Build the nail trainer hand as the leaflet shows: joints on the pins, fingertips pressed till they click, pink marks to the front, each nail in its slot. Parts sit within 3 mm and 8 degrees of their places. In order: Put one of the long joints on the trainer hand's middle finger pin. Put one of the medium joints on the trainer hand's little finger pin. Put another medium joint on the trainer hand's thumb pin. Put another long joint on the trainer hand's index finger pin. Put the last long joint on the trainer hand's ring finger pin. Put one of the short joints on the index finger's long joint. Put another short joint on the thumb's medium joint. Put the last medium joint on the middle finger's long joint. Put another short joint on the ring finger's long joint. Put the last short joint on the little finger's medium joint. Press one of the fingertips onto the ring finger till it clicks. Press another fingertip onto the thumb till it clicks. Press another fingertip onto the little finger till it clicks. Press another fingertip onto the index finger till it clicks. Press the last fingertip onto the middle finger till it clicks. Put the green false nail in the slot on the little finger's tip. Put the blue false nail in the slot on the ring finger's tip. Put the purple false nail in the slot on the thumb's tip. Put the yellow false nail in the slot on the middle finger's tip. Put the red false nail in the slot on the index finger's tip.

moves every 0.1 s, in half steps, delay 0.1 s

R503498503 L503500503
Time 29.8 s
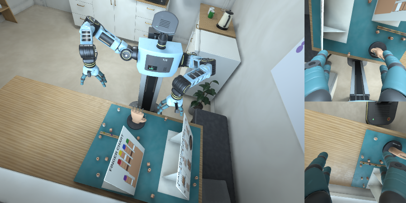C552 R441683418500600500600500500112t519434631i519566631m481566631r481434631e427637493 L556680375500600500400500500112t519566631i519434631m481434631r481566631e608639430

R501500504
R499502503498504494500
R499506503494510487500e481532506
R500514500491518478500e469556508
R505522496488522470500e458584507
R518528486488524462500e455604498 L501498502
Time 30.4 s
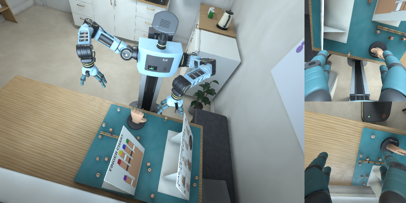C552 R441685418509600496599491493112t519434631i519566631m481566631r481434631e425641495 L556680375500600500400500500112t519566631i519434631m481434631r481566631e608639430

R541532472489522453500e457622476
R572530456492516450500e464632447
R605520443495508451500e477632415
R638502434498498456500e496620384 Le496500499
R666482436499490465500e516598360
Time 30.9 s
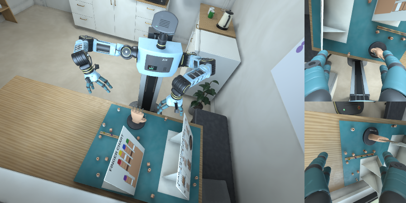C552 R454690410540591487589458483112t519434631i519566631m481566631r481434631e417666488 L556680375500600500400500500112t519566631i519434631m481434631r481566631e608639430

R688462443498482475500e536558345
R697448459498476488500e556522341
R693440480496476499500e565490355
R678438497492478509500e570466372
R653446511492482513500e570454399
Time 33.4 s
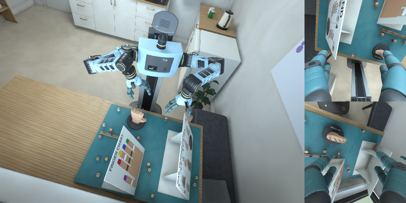C552 R512675396544590494590457505085t519450631i519551631m481551631r481449631e438667439 L571679376496600495400496495112t519566631i519434631m481434631r481566631e621638433

R456608428493480523500t500512500i500489500m500489500r500511500 L663506523482478516500
R455618433490474528500t500512500i500489500m500489500r500511500 L664510525482476514500e632542590
R456624436489472531500t500512500i500489500m500489500r500511500 L663514529482476514500e617550597
R458628440485470532500t500512500i500489500m500489500r500511500 L660516534481476512500
R462630447485470530500t500505500i500488500m500488500r500512500 L655522544481476512500
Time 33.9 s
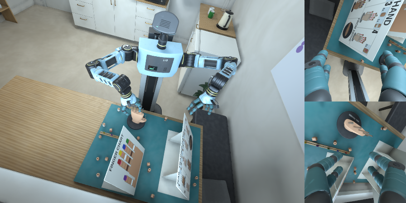C552 R503698380529596495594473523052t519468631i519536631m481536631r481464631e440674437 L605681380486597479404482480112t519566631i519434631m481434631r481566631e652645451

R466634454483470526500t500505500i500493500m500493500r500510500 L647528558482476510500
R474638464485470524500t500504500i500494500m500494500r500506500 L626534583482476510500
R479638473483472520500t500504499i500496499m500496499r500504499 L605540609483478507500
R487628485485474518500t500510497i500486496m500486496r500513496 L586540628483478507500
R494610494487480513500t500501500i500498500m500498500r500501500 L575540640485478507500e505646639
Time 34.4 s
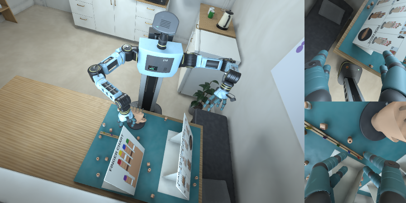C552 R497727371514599490589492544033t519476631i519525631m481525631r481475631e442682436 L633688395483591463410471468112t519566631i519434631m481434631r481566631e670666477

R497584499490486509500 L571538643487478506500e480652633
R498560501494490506500 L571538643489480506500
R499536503495494504500 L575538642491484505500e437614632
Rt500499500r500499500 L574534638493486504500e426572642
L570530626e426528642
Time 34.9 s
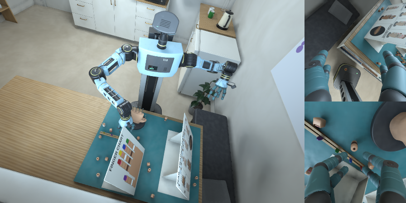C552 R496742370509599486585500553031t519477631i519524631m481524631r481476631e442688437 L649696424485585450417461460112t519566631i519434631m481434631r481566631e665697506

L562524612e433504616
L549520585503498497500
L534516560
L521510533
hold
